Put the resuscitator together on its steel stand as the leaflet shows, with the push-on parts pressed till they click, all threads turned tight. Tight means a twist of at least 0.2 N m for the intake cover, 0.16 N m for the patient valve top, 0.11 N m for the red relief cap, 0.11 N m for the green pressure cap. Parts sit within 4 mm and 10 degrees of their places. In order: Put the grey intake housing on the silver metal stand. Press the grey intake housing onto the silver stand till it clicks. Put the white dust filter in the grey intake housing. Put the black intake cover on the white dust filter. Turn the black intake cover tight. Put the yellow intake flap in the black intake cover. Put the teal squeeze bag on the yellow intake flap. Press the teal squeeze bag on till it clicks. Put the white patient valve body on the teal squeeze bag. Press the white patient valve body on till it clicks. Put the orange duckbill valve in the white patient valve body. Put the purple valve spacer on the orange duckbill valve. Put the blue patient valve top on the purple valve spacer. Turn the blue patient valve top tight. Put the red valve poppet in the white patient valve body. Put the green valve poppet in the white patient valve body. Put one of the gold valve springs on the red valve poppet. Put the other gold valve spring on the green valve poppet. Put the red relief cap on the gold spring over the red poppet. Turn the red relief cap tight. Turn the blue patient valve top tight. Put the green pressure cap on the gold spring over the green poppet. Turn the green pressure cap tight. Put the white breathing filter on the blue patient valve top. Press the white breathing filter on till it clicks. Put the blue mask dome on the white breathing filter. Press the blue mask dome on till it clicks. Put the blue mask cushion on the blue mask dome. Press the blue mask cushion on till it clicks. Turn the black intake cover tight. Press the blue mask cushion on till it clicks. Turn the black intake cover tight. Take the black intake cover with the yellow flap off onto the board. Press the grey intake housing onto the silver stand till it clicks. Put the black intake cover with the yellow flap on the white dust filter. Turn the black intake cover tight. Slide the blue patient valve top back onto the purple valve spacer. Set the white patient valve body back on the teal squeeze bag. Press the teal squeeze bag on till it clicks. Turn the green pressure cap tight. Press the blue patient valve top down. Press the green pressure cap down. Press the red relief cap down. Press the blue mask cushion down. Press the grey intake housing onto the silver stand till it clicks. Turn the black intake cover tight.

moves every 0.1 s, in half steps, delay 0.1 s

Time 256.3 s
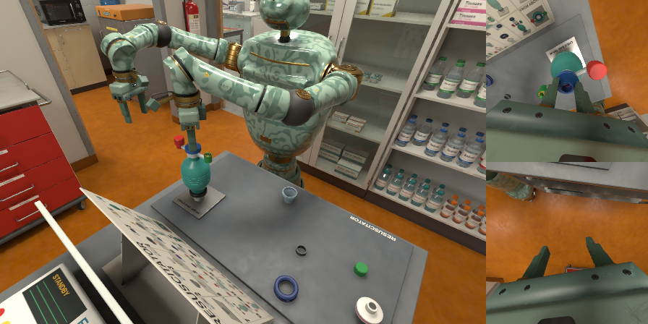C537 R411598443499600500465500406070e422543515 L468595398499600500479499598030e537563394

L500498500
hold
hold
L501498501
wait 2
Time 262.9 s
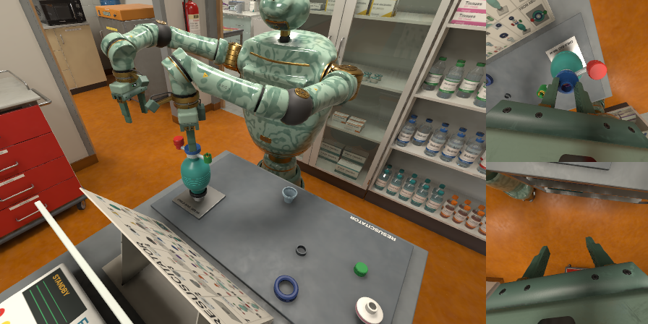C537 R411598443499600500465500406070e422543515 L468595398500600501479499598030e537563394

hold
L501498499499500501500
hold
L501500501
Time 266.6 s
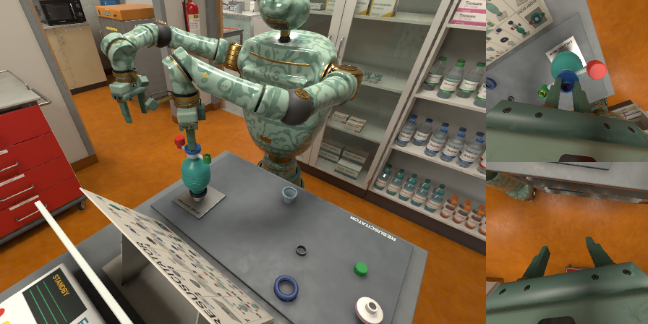C537 R411598443499600500465500406070e422543515 L468595398500600501484499599023e537563394

hold
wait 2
L501494501
hold
hold
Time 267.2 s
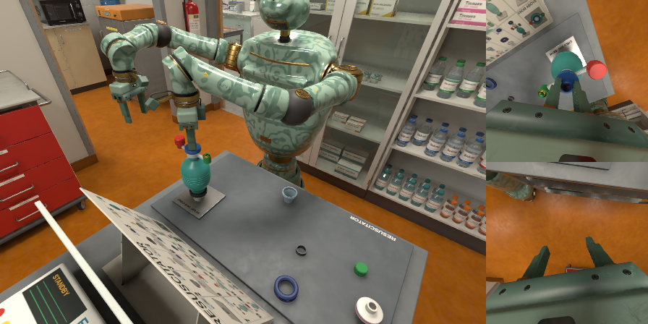C537 R411598443499600500465500406070e422543515 L468594398500600501484499599023e537562394

hold
hold
R512500492496502487497 L500500500
R525502482489504474496 L500502500
R530504477487506466500
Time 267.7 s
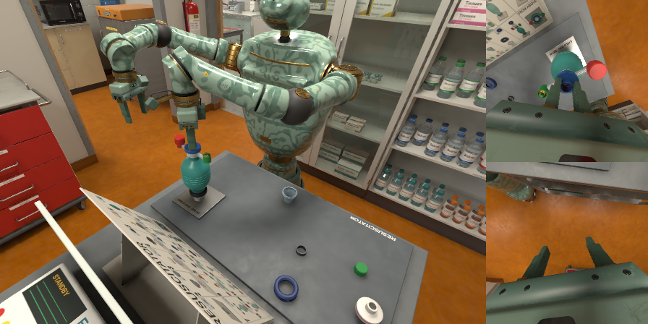C537 R413598442505600498464500407066e422545514 L468595397500600500484499599023e537563394

R530504477487506466497
R529504475487506466500
R530504474484506466497
R530502474484506466500
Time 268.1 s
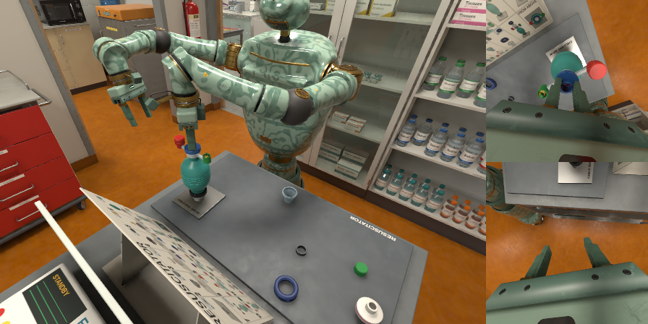C537 R419599437529595488460500408060e420551514 L467595397500600500484499599023e537563394

R529500475484506466497
R529500475484506466500
R529502475484506466497
R529500475483506467500
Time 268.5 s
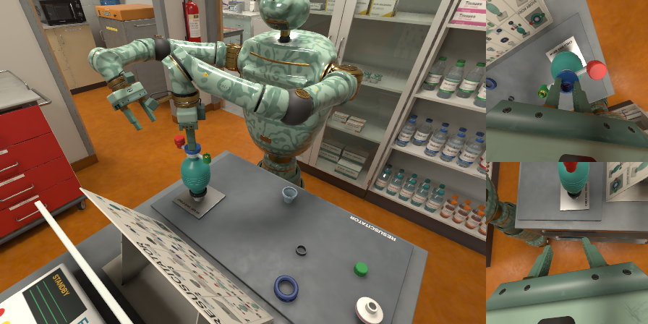C537 R425600431550583476456500410054e419559513 L467595397500600500484499599023e537563394

R526500475483506467497
R528498477483506467500
R529498475483506467497
R528496477483506467500
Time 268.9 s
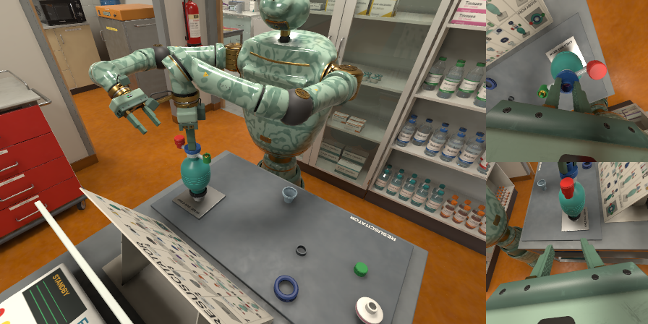C537 R431600426567565464453500412048e419567514 L467595397500600500484499599023e537563394

R528496477481506468500
R528494477481506468500
R526494478481506468500
R526492478481506468500
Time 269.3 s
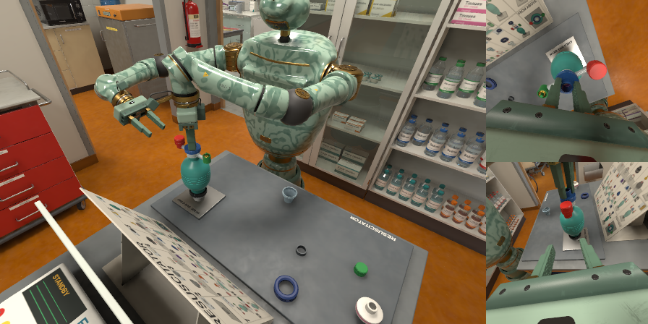C537 R436600420578543454449500414048e419576514 L467595398500600500484499599023e537563394

R526492478480506467500
R526492478480506467500
R525492479480506470500
R526490481482506473500
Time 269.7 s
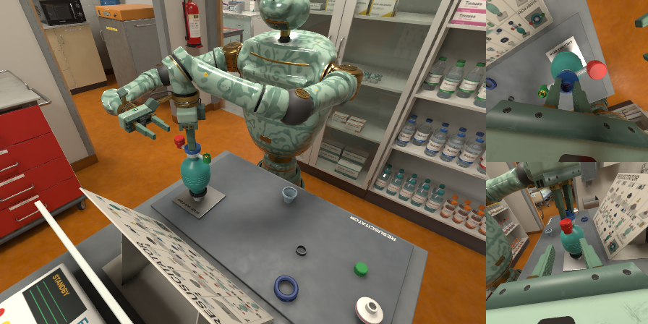C537 R441598416582517446445500416048e421586513 L467595397500600500484499599023e537563394

R527492482484506477500
R527494482489504486500
R526498484
R516498491
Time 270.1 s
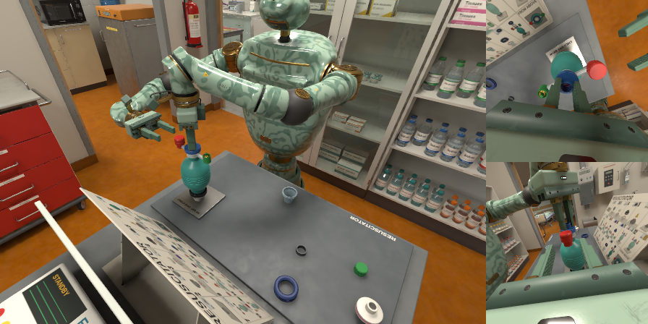C537 R447597412582501442442500418048e423591512 L467595398500600500484500599023e537563394

hold
hold
hold
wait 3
R516500493
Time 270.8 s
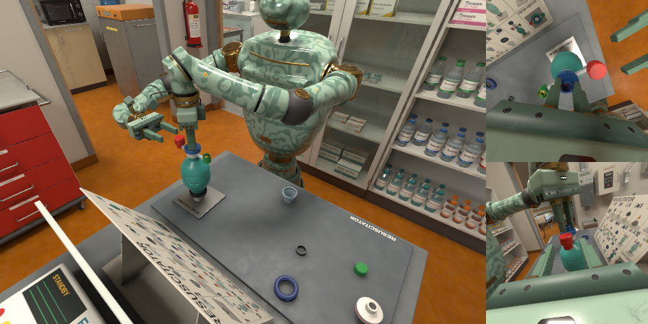C537 R448597411582501442442500418048e423591512 L467595397500600500484499599023e537563394

R530502485
R540502478503500500500
R542502474
R535500478
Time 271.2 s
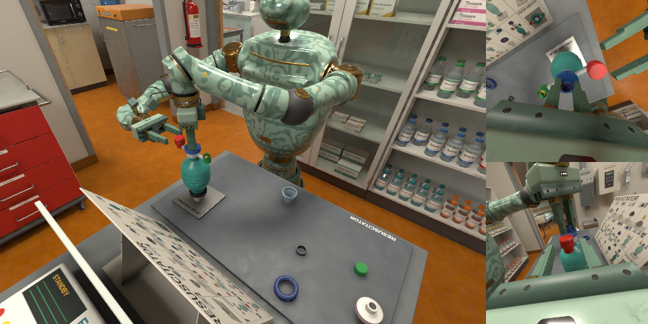C537 R454598407582501442442501418048e424593509 L467595397500600501484499599023e537563394

R526500484
R513500493
hold
hold
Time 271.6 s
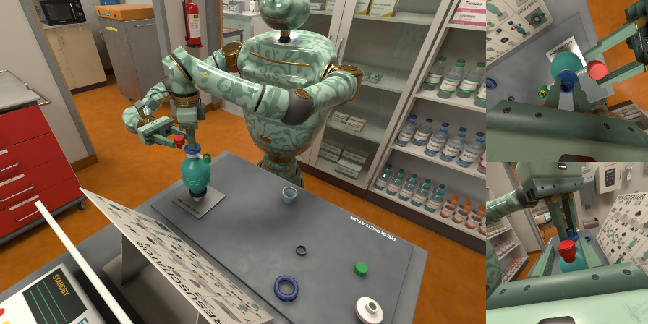C537 R459598404582501442442501418048e425593507 L467595397500600501484499599023e537563394

hold
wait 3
R500498500500500500497
hold
R501498501500500500497
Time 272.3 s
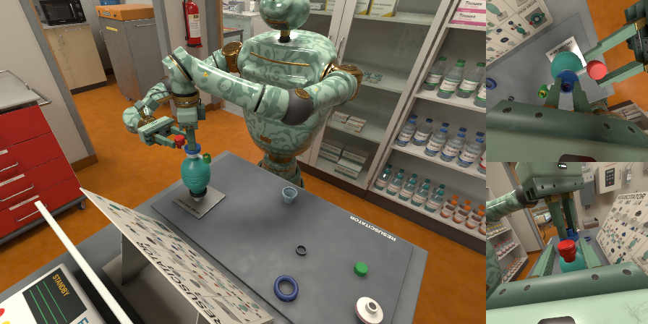C537 R458598404582501442442501418045e425593507 L467595397500600500484499599023e537563394

hold
R501498501500500500497
hold
R501500501499500501497
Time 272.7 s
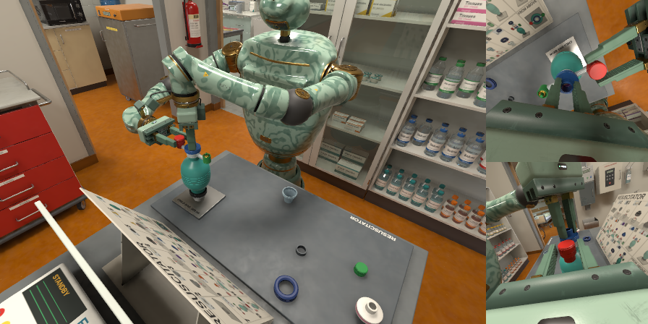C537 R459598404582501442442501418039e425593507 L467595397500600500484499599023e537563394

hold
R500500500500500500497
hold
R503498500500500500497
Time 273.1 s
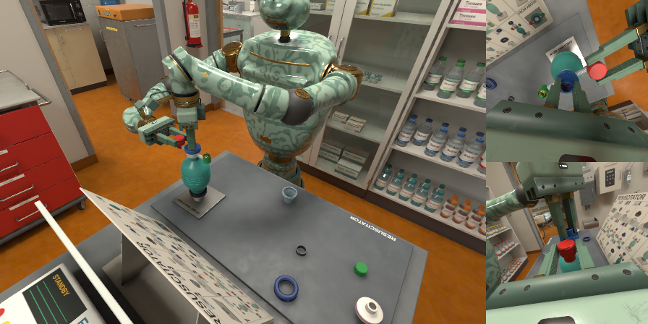C537 R458598404582501442442500418033e425593507 L467595398500600500484499599023e537563394

hold
R501498501500500500497
hold
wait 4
R500498500500510500500
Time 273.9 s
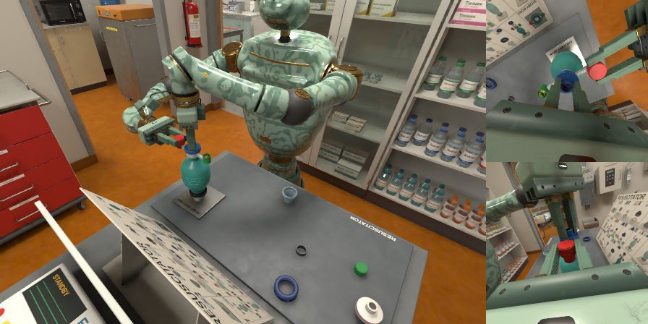C537 R459598404582501442442500418030e425593507 L467595397500600501484499599023e537563394

R500500500500520500500
R499500499500528500500
R499500499500534500500
R497500497500538500500
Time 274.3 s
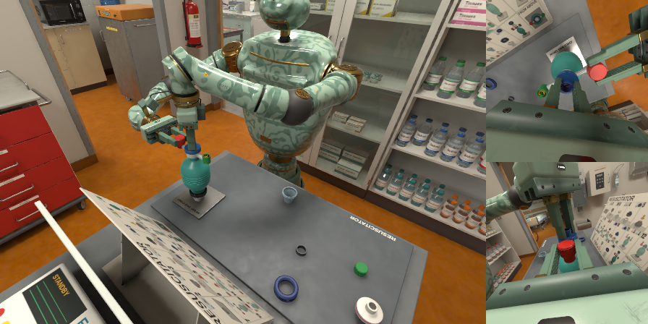C537 R459598404572501431431500428030e424596515 L467595397500600500484500599023e537563394

R499500499500538500500
R497502497500534500500
R497502497501530499500
R497502497501526499500
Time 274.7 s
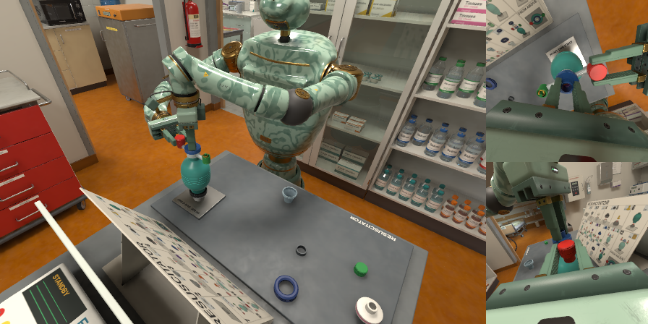C537 R458598404553501415415500447030e423597523 L467595397500600500484500599023e537563394

R499502499501522501500
hold
hold
R499500499500502500500
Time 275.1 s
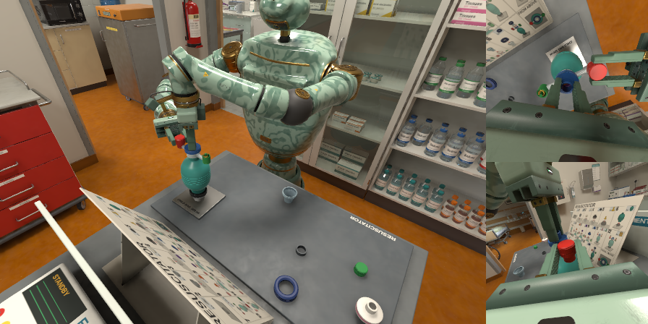C537 R458597404542501409409500458030e423595525 L467595397500600500484500599023e537563394

hold
hold
R501500499
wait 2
R501500499500500500527
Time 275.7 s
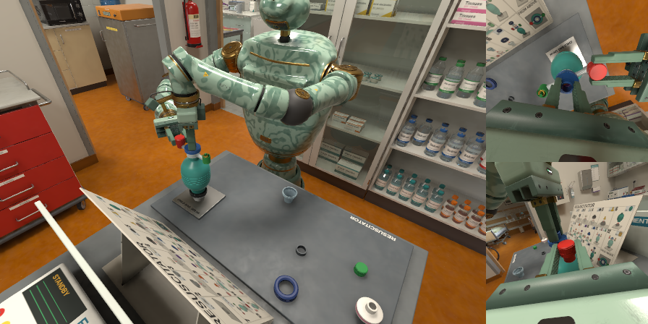C537 R458597404542501409409500458029e423595525 L467595397500600500484500599023e537563394

hold
hold
R500500500
hold
hold
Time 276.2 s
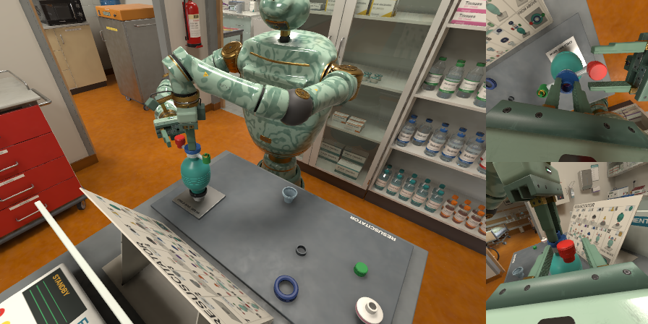C537 R458598404542501409409500458057e423596525 L467595398500600500484500599023e537563394

R503502500500494500500
R506506500500482500500
R506510500500474500500e506508480
R504512502500470500500
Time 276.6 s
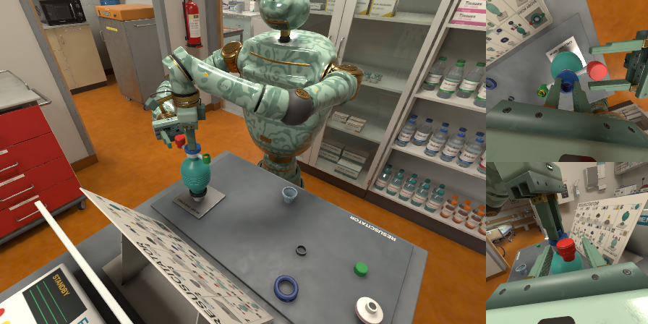C537 R458599403551501414414500449057e424597523 L467595397500600500484500599022e537563394

R504512502500470500500
R504512502500470500500
R503512500499470501500
R504512502499470501500
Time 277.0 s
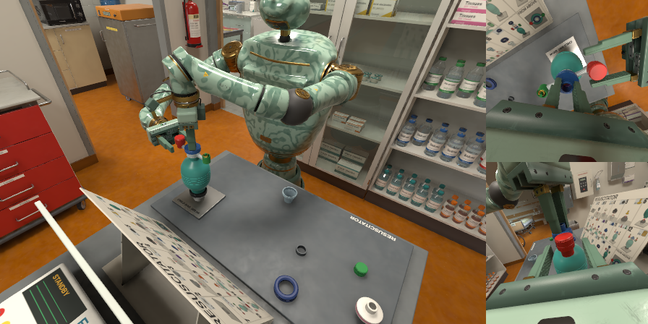C537 R459602404569501427427500431057e425598516 L467595398500600500484500599022e537563394

R511508495500476500500
R523502484
R535502475
R539500471
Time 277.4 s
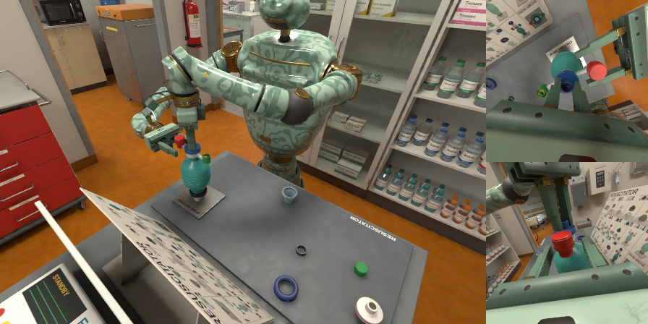C537 R463604401576501435435500424057e427598508 L467595397500600500484499599022e537563394

R536498471
R528498477
R516498488
R507498496
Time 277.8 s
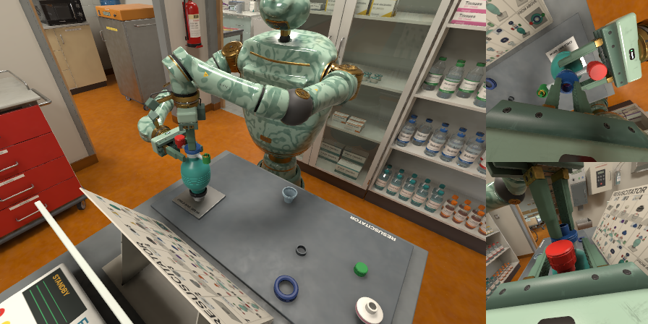C537 R469604396576501435435500424057e429599504 L467595397500600501484499599022e537563394

hold
hold
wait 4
R501500501500500500496
hold
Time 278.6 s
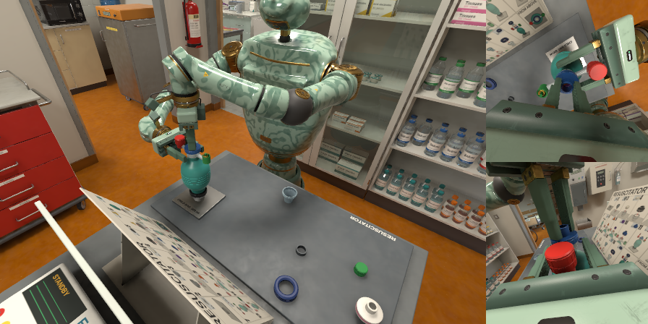C537 R469604396576501435435500424053e429599503 L467595397500600500484499599022e537563394

R500498500500500500496
R500498500
R501498501500500500496
hold
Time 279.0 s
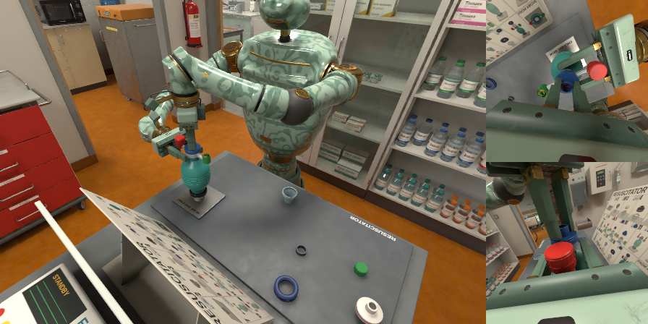C537 R469604396576501435435500424045e429599503 L467595397500600500484499599022e537563394

R501500501500500500496
hold
R500498500500500500496
R500498500
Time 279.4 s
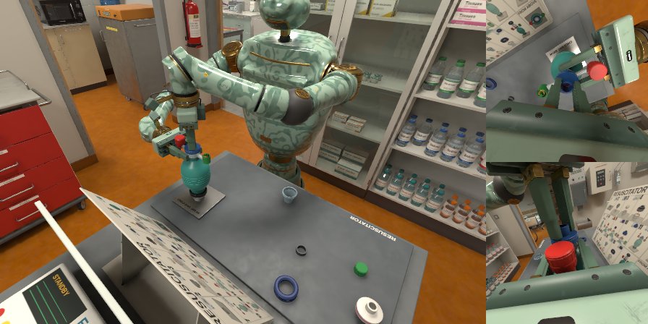C537 R469604396576501435435500424039e429599504 L467595397500600500484499599023e537563394

R500498500500500500496
hold
R501498501500500500496
hold
R501498501500500500505
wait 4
L501500501500500500506
hold
hold
R500498500 L501500501500502500500
L501500501500512500500
L501500501500522500500
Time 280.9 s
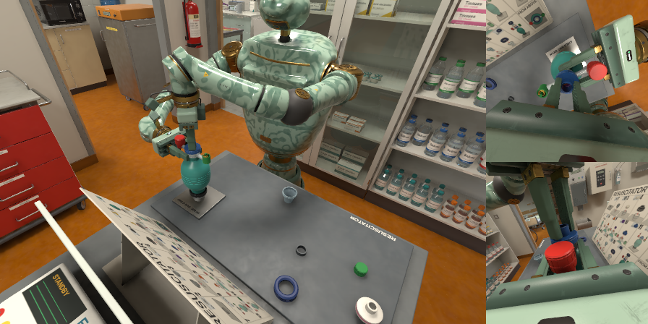C537 R469604396576502435435500424039e429599504 L467595397500600500485499599022e537563394

L501500501500528500500
L501500501500530500500e500500500
L501500501500532500500
L501500501500528500500
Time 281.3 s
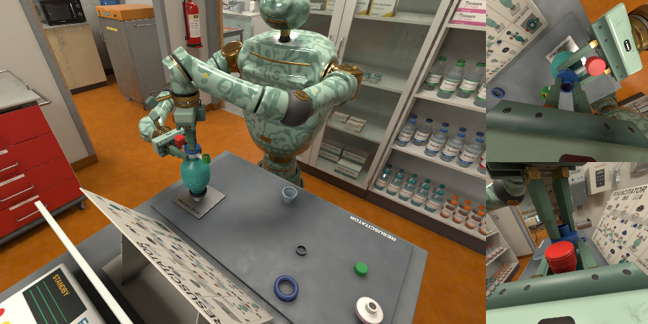C537 R469604396576501435435501424039e429599504 L468595397500600500504500600023e537563394

L500500503500518500500
hold
hold
hold
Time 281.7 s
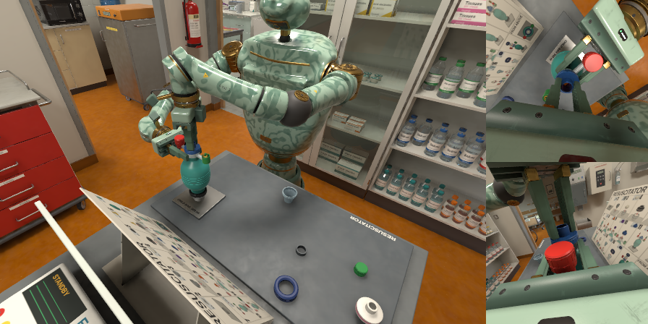C537 R469604396576501435435500424039e429599504 L468595397500600500515500599022e536564395

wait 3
L501500501501514501500
L501500501501526501500
L501498501500520500500e500498500
hold
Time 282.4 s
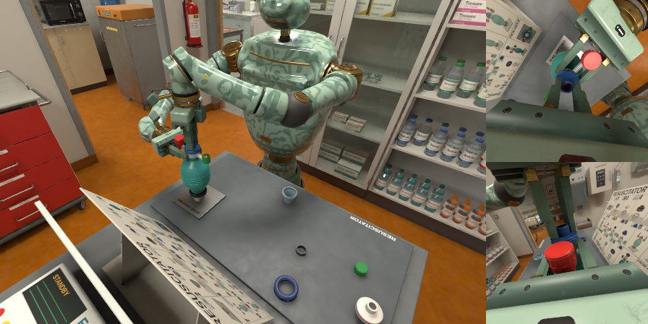C537 R469604396576502435435501424039e429599504 L468595397499600500525500597022e536564395

hold
hold
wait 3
L500498503500502500520
hold
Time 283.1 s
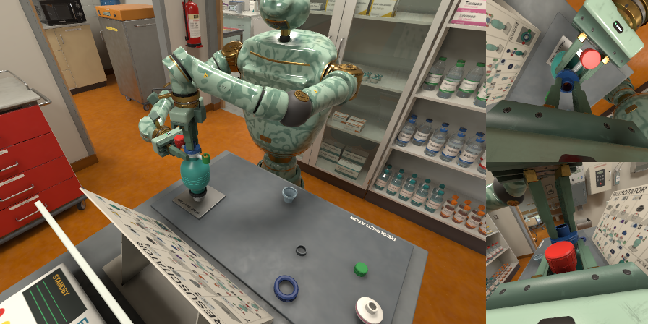C537 R469604396576501435435500424039e429599504 L468595397500600500527500596022e536564395

hold
hold
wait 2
R501498501 L503490500
L503474500
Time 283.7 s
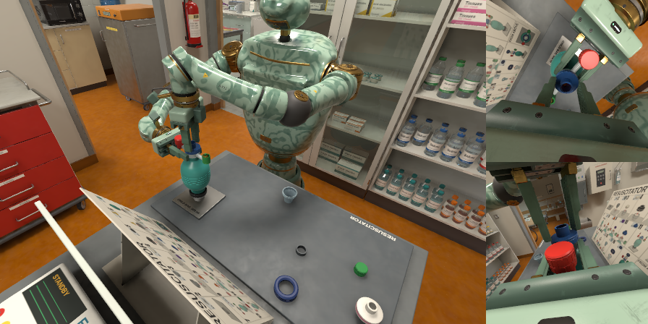C537 R469604395576502435435501424039e429599503 L467595398500600500527500596042e536564395

L513464493500492500500
L532464484500480500500
L553480472501470501500
L566504465501464501500
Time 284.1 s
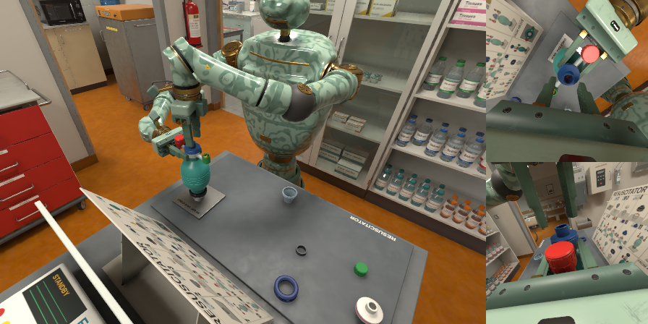C537 R469604396576501435435500424039e429599503 L472588395500600500518500598042e542558390

L573524461500462500500
L573530461501460499500
L573530461501460499500
L573530461501462499500
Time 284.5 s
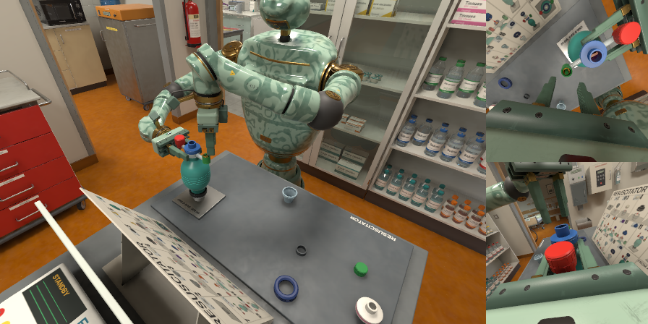C537 R469604396576502435435500424039e429599503 L486593387499600501491499600042e558561381

L575530462499462499500
L573530464499462499500
L572530462501462499500
L573530461501462499500
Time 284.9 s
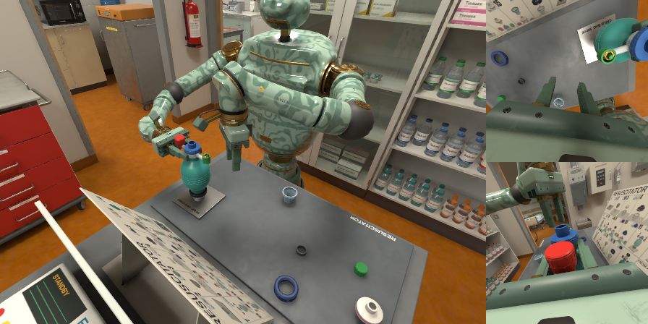C537 R469604396576502435435500424039e429599503 L501600379499600500464500593042e574564376

L573530461500462500500
L573530461500462500500
L572528462500462500500
L572530462500462497500
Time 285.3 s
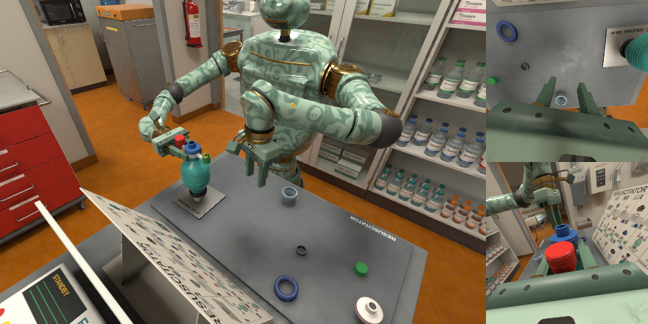C537 R469604396576502435435500424039e429599503 L516606370499600501439499580042e590567374

L575530462500462497500
L575530462500462500500
L572528462500462500500
L572528462500462500500
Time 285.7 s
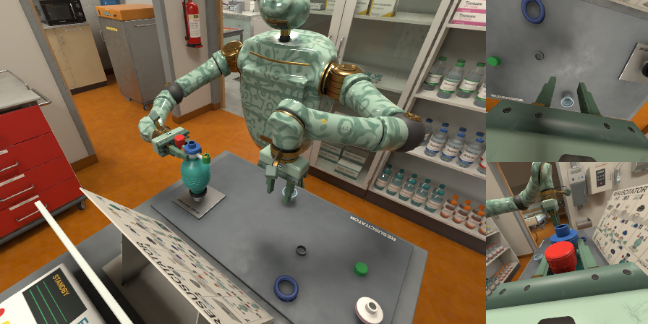C537 R469604396576502435435500424039e429599503 L531613362499600501420499560042e604570376

L572530462499462499500
L573530461499462499500
L573528461500464500500
L575528462500462500500
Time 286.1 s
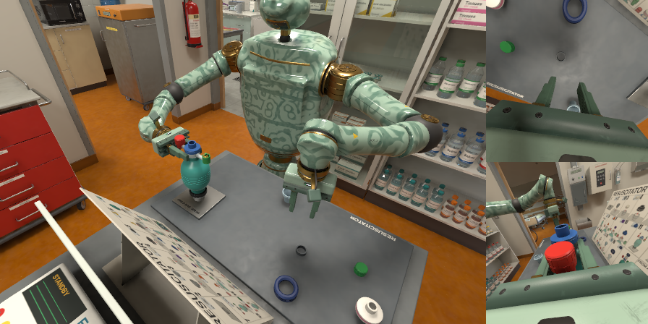C537 R469604396576502435435500424039e429599503 L546619353499600500407499536042e615572379

L575530462500462500500
L572530462499462499500
L572528462499462499500
L572528462500462500500
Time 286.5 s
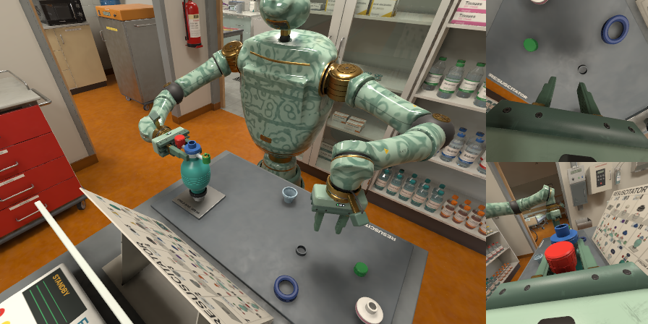C537 R469604395576502435435500424039e429599503 L561626345499600500400499509042e624573383

L572530462500462500500
L572530462499462499500
L565536466499464499500
L549544476500468500500
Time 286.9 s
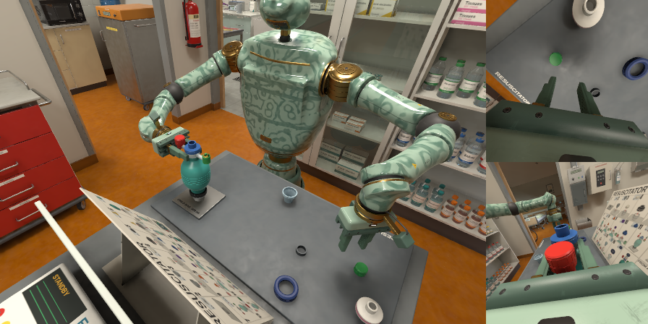C537 R469604395576502435435500424039e429599503 L576632337500600500402500481042e630573386

L530544485500476500500
L514536495499486499500
L503524500
hold
